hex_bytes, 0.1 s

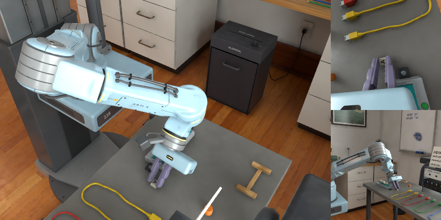R -29 690 485, -43 73 -53, -78 0 63, 15. Camera 1529, 0 69 72, 100 0 0

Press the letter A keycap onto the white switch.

8248007DA800800800E33
